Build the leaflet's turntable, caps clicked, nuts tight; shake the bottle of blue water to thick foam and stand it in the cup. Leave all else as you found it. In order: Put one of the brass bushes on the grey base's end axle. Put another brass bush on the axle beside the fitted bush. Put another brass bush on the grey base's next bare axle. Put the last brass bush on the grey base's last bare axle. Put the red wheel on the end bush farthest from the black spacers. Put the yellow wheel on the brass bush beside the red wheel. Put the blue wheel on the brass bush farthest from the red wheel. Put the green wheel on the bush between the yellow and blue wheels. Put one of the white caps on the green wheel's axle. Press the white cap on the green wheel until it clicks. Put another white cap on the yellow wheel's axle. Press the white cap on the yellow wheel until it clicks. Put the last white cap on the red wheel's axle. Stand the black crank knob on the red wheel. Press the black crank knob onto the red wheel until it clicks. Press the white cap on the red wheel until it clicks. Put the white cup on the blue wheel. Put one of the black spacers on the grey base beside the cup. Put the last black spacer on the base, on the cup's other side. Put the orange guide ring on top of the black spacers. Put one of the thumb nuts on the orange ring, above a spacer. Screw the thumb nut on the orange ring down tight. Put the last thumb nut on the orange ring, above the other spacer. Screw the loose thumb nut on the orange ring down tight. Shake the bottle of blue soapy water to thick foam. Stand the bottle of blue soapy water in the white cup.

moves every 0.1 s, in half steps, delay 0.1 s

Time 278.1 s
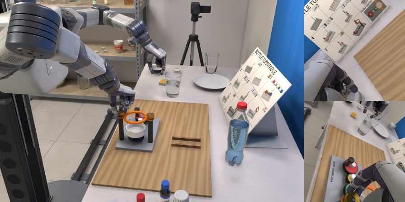C528 R472634490500600500553500585020t514529624i524562625m507565625r490543556l478542551e440540404 L508632581500600500404500529014t515474624i515432626m506457574r491460566l479461559e435581655

R502500499500538500500t503523492i497486495
R500500497500536500500t503520494i497488496m499488495
R500500497500536500500t502516495i498490497m500491496
R500500497500538500500t502517494m500490496e516516508
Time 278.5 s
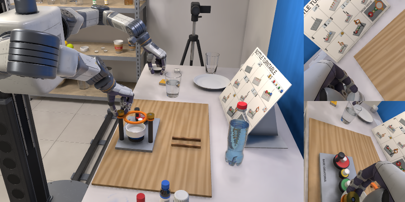C528 R473634490500600501573500568020t515529624i524562625m506564625r490543556l478542551e441549399 L508631581500600500404500529014t515474624i515432626m506457574r491460566l479461559e435581655

R500500500500538500500t502520494i498488496m499489496
R500498500499538498500t502522492i498487495m499488495
R499498498500538500500t502520494i498488496m499489496
R500500497498544501500t502516495i498490496m500491496
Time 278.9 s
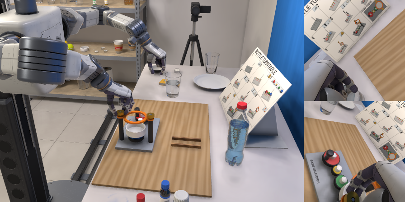C528 R473634490500600501589499546020t515529624i524562625m506564625r490543556l478542551e444553401 L508632581500600500404500528014t515474624i515432626m506457574r491460566l479461559e435581655

R499500498498570501500t502519494i497489496m500490496e559508559
R499500498498600501500t502521493i497488496m499489495
R500500500500616500500t502524492i497486495m499488495e588504617
R499500498498620501500e576506618
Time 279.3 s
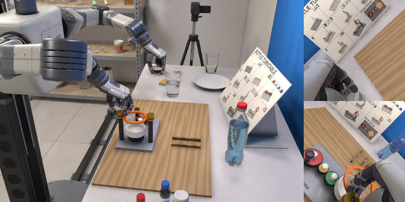C528 R473634490500600501600500500020t515529624i524563625m506564625r490543556l478542551e455556412 L508631581500600500404500528014t515474624i515432626m506457574r491460566l479461559e435581655

R499500498497620500500t502520494i498488496m500490496e560506609
R499500498498616501500t502517495i499490497m500491497e539482600
R499498498498598501500t502520494i498488496m500490496e522468575
R497498500499574498500t502522492m500489495
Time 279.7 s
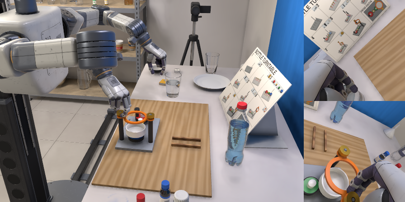C528 R473634490500600500568500426020t515528624i524562625m506564625r490543556l478542551e468555434 L508632581500600500404500528014t515474624i515432626m506457574r491460566l479461559e435581655

R497500500500542500500t502520493i498489496m499489495
Rt501517495i498490497m499491496
Rt502520494i498488496m499489496
R497498500t502522492m500489495
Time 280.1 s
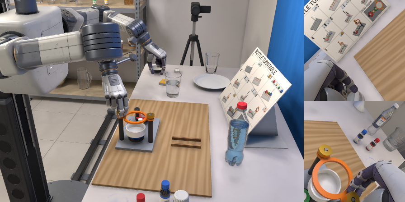C528 R473634490500600500538500407020t515528624i524562625m506564625r490543556l478542551e469554440 L508632581500600500404500529014t515474624i515432626m506457574r491460566l479461559e435581655

R498500501500500500500t502524492i498487495m500488495
hold
hold
hold
hold
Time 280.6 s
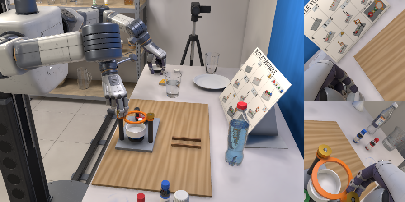C528 R473634490500600500537500407019t515529624i524562625m507564625r490543556l478542551e469554440 L508632581500600500404500529014t515474624i515432626m506457574r491460566l479461559e435581655

R500500500500500500500
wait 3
R497498500500494500500t501516496i498492498m499492497
R497498500500484500500t500504499i500498499m500498499
R497498500500456500500t500498500i500501500m500502500
